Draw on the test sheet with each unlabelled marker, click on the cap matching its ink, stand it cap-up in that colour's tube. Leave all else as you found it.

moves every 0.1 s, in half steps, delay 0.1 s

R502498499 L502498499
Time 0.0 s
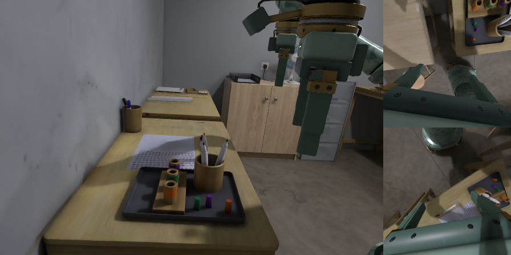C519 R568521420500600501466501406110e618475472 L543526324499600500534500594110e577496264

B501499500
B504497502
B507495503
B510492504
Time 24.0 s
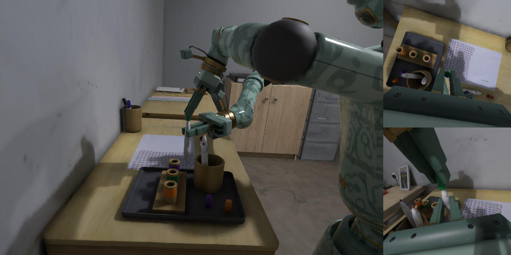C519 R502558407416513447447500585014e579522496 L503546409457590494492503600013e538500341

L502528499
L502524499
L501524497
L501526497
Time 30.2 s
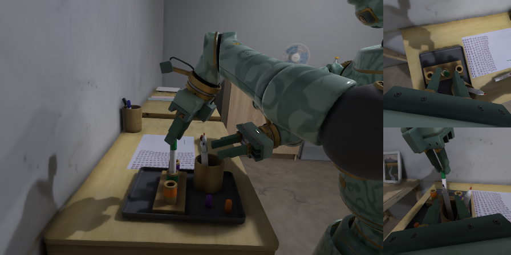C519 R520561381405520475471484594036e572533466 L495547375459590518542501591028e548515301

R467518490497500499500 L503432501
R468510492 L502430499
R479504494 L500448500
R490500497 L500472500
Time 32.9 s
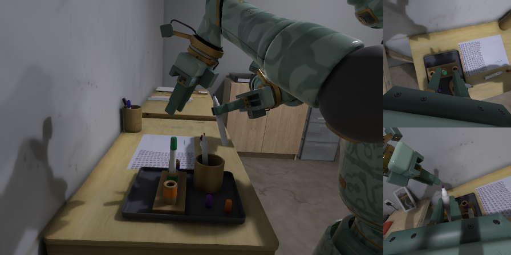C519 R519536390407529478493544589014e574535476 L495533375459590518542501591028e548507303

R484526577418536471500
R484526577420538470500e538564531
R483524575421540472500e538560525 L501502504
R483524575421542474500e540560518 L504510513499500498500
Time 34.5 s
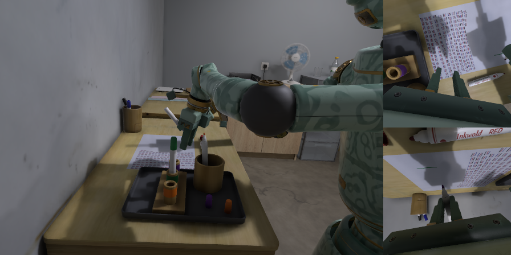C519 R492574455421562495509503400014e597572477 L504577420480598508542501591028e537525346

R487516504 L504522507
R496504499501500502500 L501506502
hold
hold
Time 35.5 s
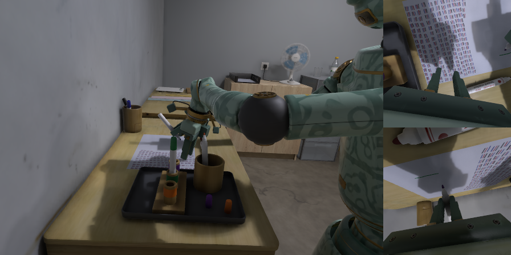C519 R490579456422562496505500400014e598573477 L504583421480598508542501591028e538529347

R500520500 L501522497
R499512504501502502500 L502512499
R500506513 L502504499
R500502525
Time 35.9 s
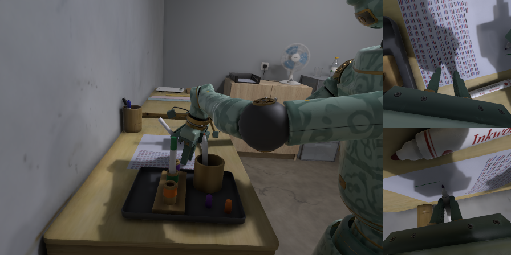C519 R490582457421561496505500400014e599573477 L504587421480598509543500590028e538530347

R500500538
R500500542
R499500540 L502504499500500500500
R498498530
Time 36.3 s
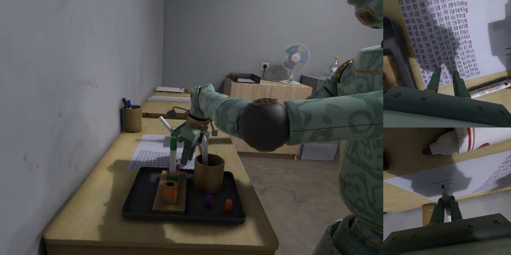C519 R489583465421561496505500400014e600573482 L504587421480598509543500590028e538530347

R499492522 L502502499
R499476509 L502488499
R501464502 L502474499
R501470497 L500468500
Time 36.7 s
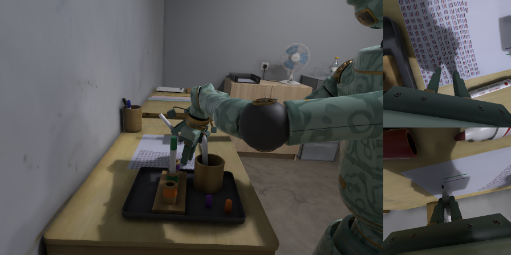C519 R489580469421561497505500400014e599571484 L504585421480598509543500590028e538529347

R501482497 L500474500
hold
hold
R502498499
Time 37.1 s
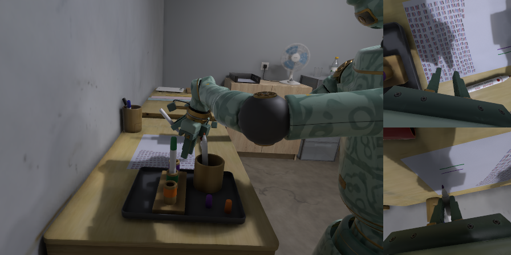C519 R489576468421561496505500400014e598570484 L504581421480598509543500590028e538527347

hold
R502498499500498500500 L502496499
R501498497504496501500 L506492500
R502496493510490503500 L510484499
R506492479522476507500 L525466498
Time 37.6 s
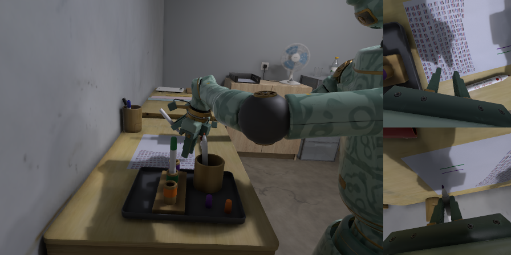C519 R489576468421561496508504400014e598570484 L505580421480598509543500590028e538526346

R509490465535462511500 L540446499
R511486452550450517500 L549434500
R511484446560442522500 L552432497
R512482441564440527500e508478542 L551444481
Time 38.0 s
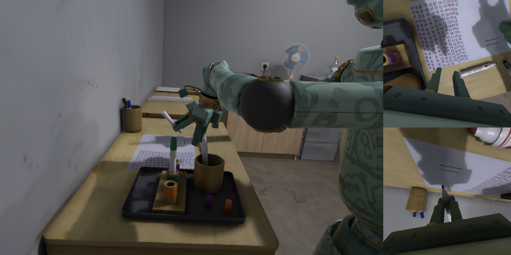C519 R491574458417554487539541417014e600569490 L515567421480597509543500590028e537517344

R514482440567440528500 L547460463499500496500e500474462
R514482440568444532500 L544480437498500494500e503488440
R512482441568446534500 L545494413496500495500
R514480440570450538500 L546500398496500493500
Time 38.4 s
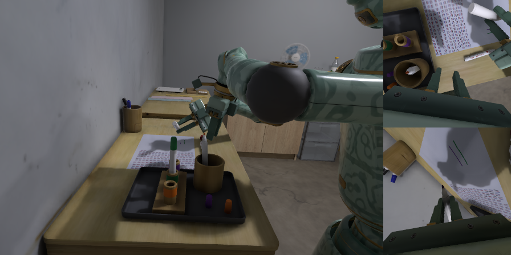C519 R493570445413543475549582471014e600563498 L524561408482598508543500590028e538513331

R514482440570452540500 L548504391496500493500
R514482440571454541500 L546506387496500493500
R514480442572458543500 L548504387495500491500
R514480442570460546500 L548504391495500491500
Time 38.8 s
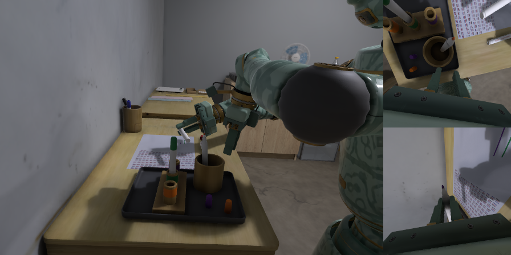C519 R496566432412531465519592533014e598558501 L535563384487599506543500590028e544512308

R512482443569464548500 L543504397496500493500
R512482443570466552500 L526508415496500495500
R514480440571470554500 L502512438496500495500
R514480442569474555500 L471520465
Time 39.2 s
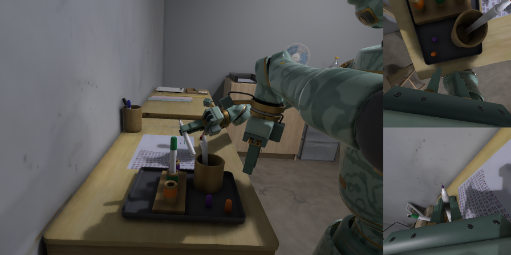C519 R499562419412518456473559576014e594553500 L540564366490599504543500590028e555514292

R513482445567476555500 L444526485
R512484454559482550500 L431528496
R511486463545488540500 L430528498
R507490477528492526500 L439526500
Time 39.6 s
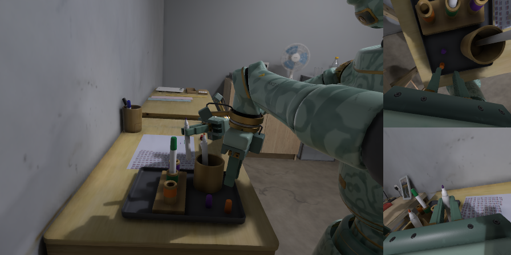C519 R502559408414507449449507586014e590551497 L526570364492600504543500590028e554518293

R504494488513496513500 L449520500
R503496495504498505500 L468512500
L488504502
R502500499500500500500
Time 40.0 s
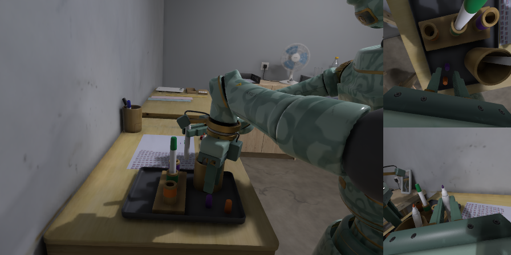C519 R502558407415504447447498585014e589551496 L518574364491600504543500590028e552520295

L500498500
hold
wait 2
L503502501
L503508501
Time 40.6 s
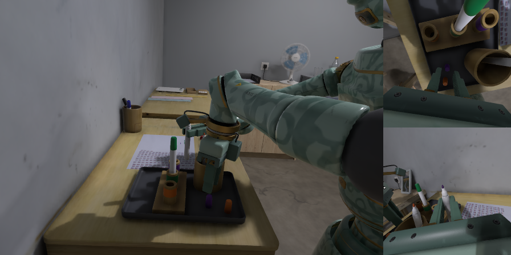C519 R502558407415504447447498585014e589551496 L518574364491600504543500590028e552520295

L502524499
L502540499499500498500
R500498500 L500542500
L500532500
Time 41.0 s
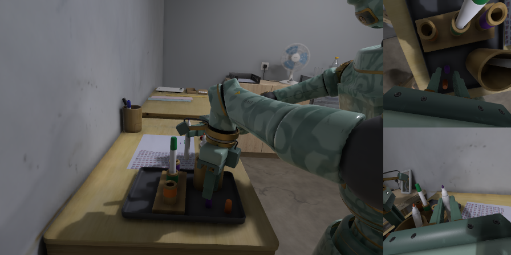C519 R502558407415504447447498585014e589551496 L518580364492600503543500590028e552523296

L502518499
hold
hold
L500498500500500500471
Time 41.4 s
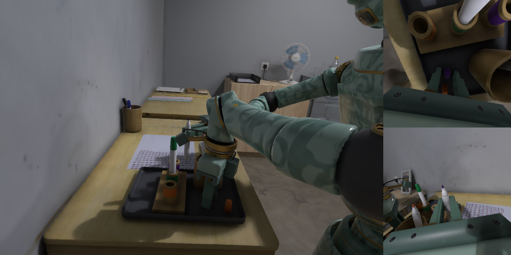C519 R502558407415504447447498585014e589551496 L518584364492600503543500590028e552524296

hold
hold
L503500501
hold
hold
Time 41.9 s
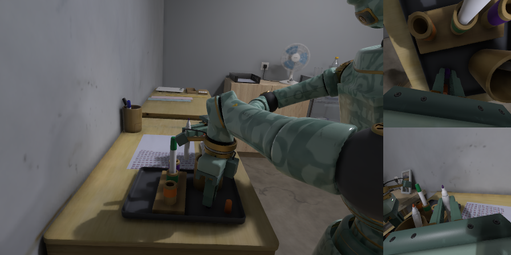C519 R502558407415504447447498585014e589551496 L518584364492600503543500590014e552524296

hold
L502492499
L502480499
L500458500
L498438501
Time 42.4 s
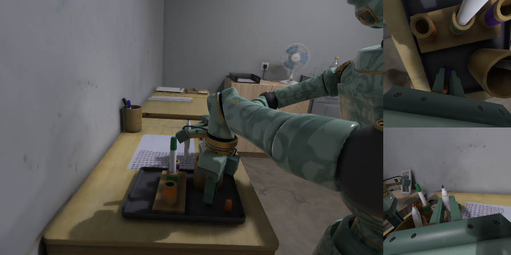C519 R502558407415504447447498585014e589551496 L518579364492600503543500590014e552522296

L498426507
L496420518
L488420540
L481422563501500502500
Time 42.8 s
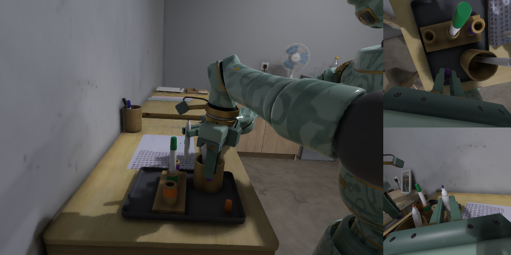C519 R502558407415504447447498585014e589551496 L517562369492600503543500590014e549514300

L476428580
L473434589
L473436594
L473438596
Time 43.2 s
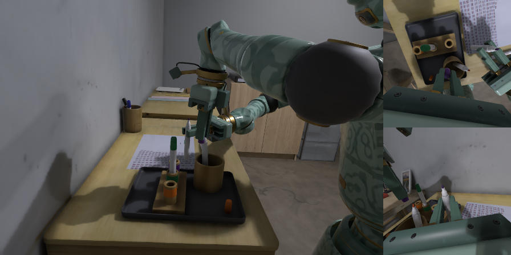C519 R502558407415504447447498585014e589551496 L511547388491600503543501590014e541504319

L474444593e483472599
L476456586
L479478568503498501500
L486498547
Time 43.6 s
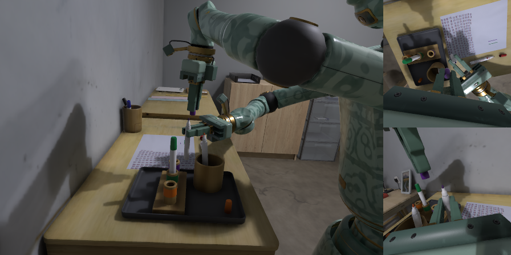C519 R502558407415504447447498585014e589551496 L506538406491600503542501591014e539499339

L492506526
L497506510501500502500
hold
hold
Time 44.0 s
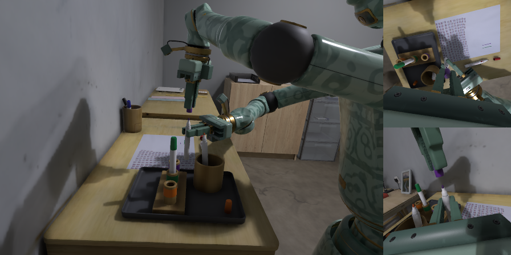C519 R502558407415504447447498585014e589551496 L504539410490599504542501591014e538500342

hold
hold
L502500499
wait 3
L500504500
L500512500499500498500
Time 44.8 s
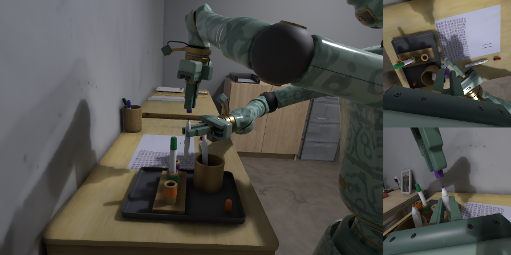C519 R502558407415504447447498585014e589551496 L504539409490599504542501591014e538500342

L502518499497500497500
L502524499
L502530499
L502532499
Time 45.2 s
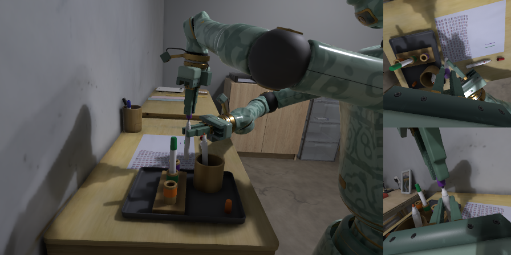C519 R502558407415504447447498585014e589551496 L504545409492600502542501591014e538503342

L502530499
L502526499
L502524499
L502524499
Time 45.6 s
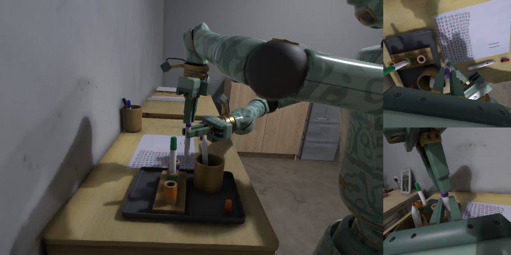C519 R502559407415505447447499585014e589551497 L504550410491600503542501591014e537506342

L501526497499500498500
L501528497
L502526499
L504520499
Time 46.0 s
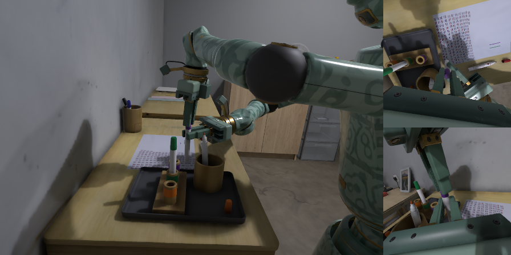C519 R502560407415506448447499585014e589551496 L504552410492600503542501591014e537507342

L504510499
L504500499
L502500499
L502502499
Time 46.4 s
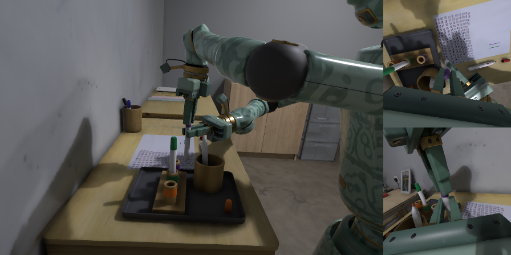C519 R502558407415505447447499585014e589550497 L504550409491600503542501591014e537506342

hold
hold
R502498499500500500522
hold
hold
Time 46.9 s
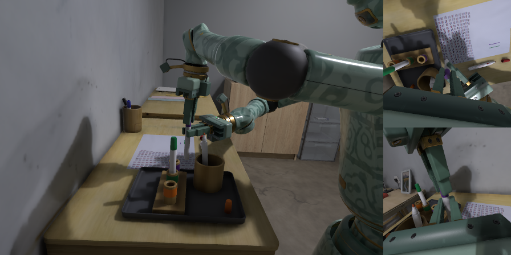C519 R502557407415505447447498585035e589550497 L504550409492600502542501591014e537506342

hold
R503502501
R508502504 L502496499
R518500509 L501492497
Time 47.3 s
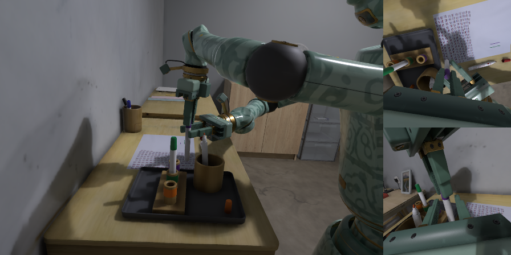C519 R502558407415505447447499585036e589550497 L504551409492600502542501591014e537506342

R534498518 L497474486
R550494523 L490452472
R561488507496498495500 L483436451500502500500
R562486483489496487500 L476434434
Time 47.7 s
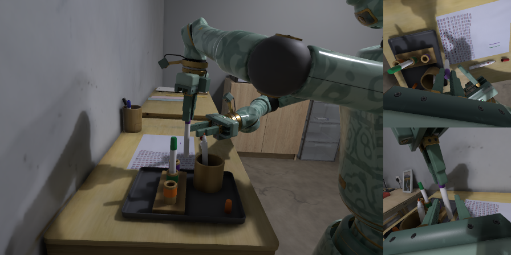C519 R511557411415505447447499585036e594550503 L503544405492600502542501591014e538501338

R558494453485496480500 L473452427
R548504437483496476500 L478476434499502498500
R529512444485496480500 L484494453
R513514464491498486500 L491504473
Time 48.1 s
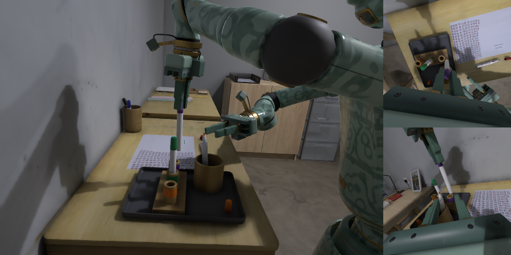C519 R522557401418512444446517582036e593553499 L497535390493600503543500590014e540499329

R505510484496498493500 L497506491
hold
R502500499500500500500
hold
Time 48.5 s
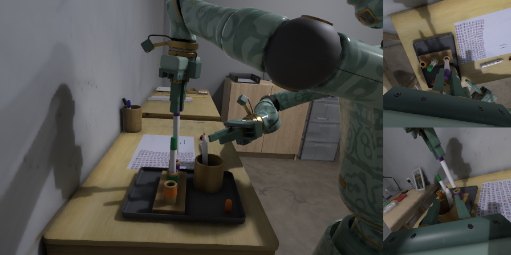C519 R523559397419514443446522581036e592554498 L497536388493600502543501590014e540499328

hold
R500498500
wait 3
L500504500501500502500
L499510498
L501516497501500502500
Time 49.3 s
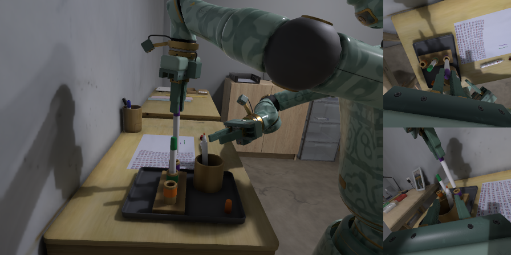C519 R523558397419514443446522581036e592554497 L496537388492600503543501590014e539500328

L501522497
L500526500501500502500
L500530500
L502538499
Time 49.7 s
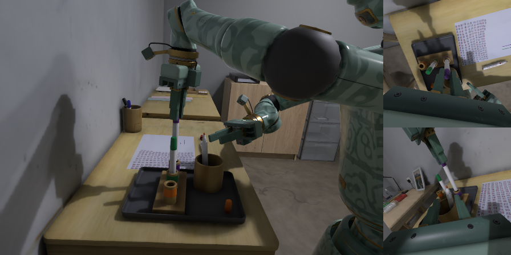C519 R523558397419514443446522581036e592554497 L496542388491600503543501590014e539504326

L502540499
L502536499e497528497
L502528499e497524499
L502518499
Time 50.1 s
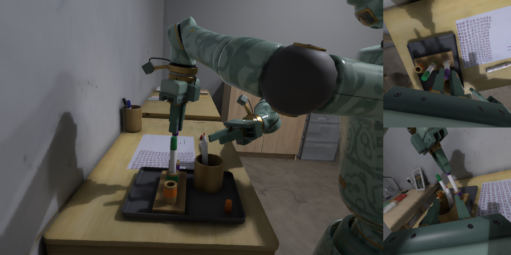C519 R523559397419514443446522581036e592554497 L496551388491600503544501590014e539510325

L502508499
hold
L500500500500500500514
hold
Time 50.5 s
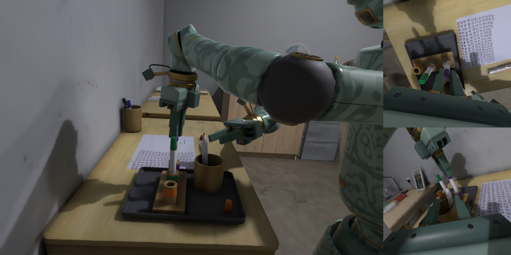C519 R523558397419514443446522581036e592554497 L496553388491600503543501590014e539510325

L502498499
hold
hold
hold
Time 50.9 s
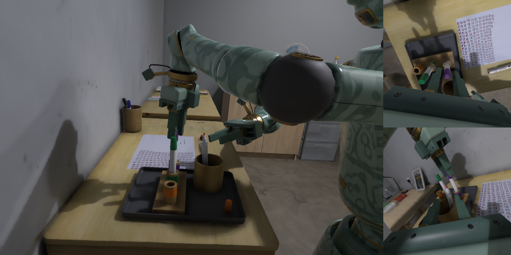C519 R523558397419514443446522581036e592554497 L496553388491600503544501590028e539510325

hold
hold
R497504497 L502494499
R491510492 L502484499
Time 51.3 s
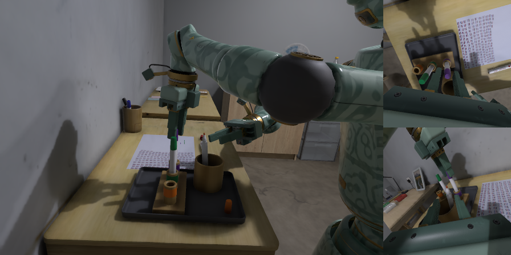C519 R522559397419514443446522581036e592554497 L496552388491600503543501590028e539510325

R481516487500502500500 L500462500
R473520484 L500444500
R470516481 L501432502
R472510480 L503430501
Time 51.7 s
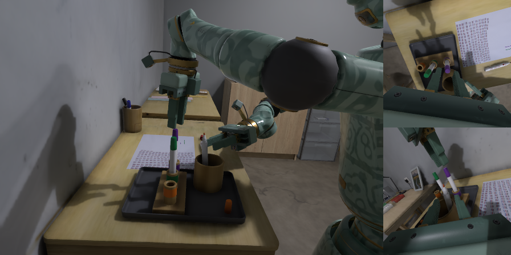C519 R517563394419514444447522582036e590556492 L496541388491600503543501590028e539503327

R481504487 L502448499
R492500494 L500472500
L500488500
hold
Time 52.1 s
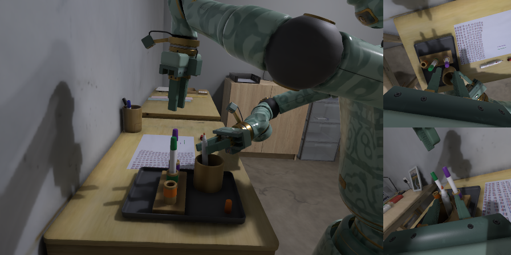C519 R514564392419514444447522582036e589556490 L496534388491600503543501590028e540499328

hold
R502498499500500500464
hold
hold
hold
